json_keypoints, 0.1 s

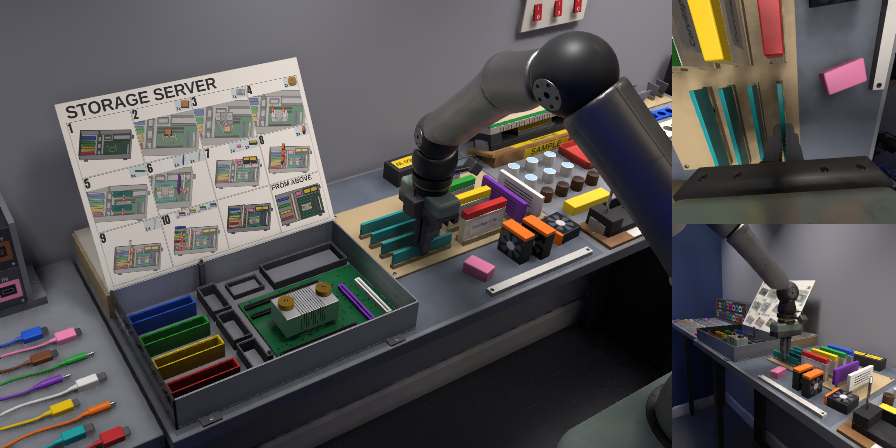R 585 54 31, 0 0 -100, -100 -1 0, 5. Camera -227 790 825, 68 -46 -57, -53 -85 4
{"arm": {"points": [585.0, 53.9, 151.0, 597.3, 54.4, 31.0, 572.7, 54.2, 31.0]}}

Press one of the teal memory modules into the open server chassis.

{"arm": {"points": [585.1, 53.2, 151.0, 595.2, 53.7, 31.0, 575.0, 53.5, 31.0]}}
